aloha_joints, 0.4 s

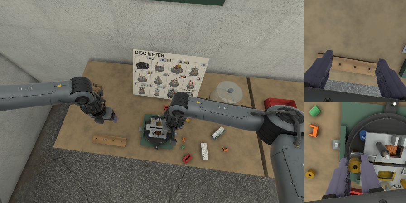R joints 73 20 -102 98 -74 -19 151, 394 -66 97, 0 0 -100, -27 96 0, 22. L joints 92 50 -119 114 -64 -10 -29, 395 266 145, 0 0 -100, 0 -100 0, 74. Torso joints 546. Base. Head 7 66. Camera 219 7 836, 40 5 -91, 12 -99 0
[1.598, 0.881, -2.083, 1.994, -1.109, -0.179, -0.502, 0.79, 1.269, 0.353, -1.789, 1.708, -1.288, -0.327, 2.641, 0.23, 0.546, 0.000, 0.000, 0.000, 0.123, 1.152]

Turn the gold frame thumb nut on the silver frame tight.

[1.599, 0.881, -2.083, 1.995, -1.110, -0.178, -0.502, 0.79, 1.263, 0.354, -1.778, 1.708, -1.299, -0.331, 2.833, 0.39, 0.546, 0.000, 0.000, 0.000, 0.123, 1.152]
